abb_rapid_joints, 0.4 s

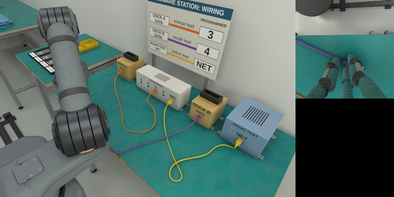R joints 2 -68 51 79 -20 68 7, 389 363 17, -4 -13 -99, -66 75 -7, 20. Torso joints 700. Base. Camera 113 -318 611, 55 54 -64, 70 -71 0
MoveAbsJ [1.7,-67.6,50.6,79.2,-20.0,68.0,7.1], vmax, fine, tool0;
g_MoveTo 20.5;
Set_torso [699.5];
Set_base [0.0,0.0,0.0];

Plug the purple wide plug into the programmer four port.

MoveAbsJ [1.7,-67.4,50.1,79.4,-19.9,68.5,6.5], vmax, fine, tool0;
g_MoveTo 0.0;
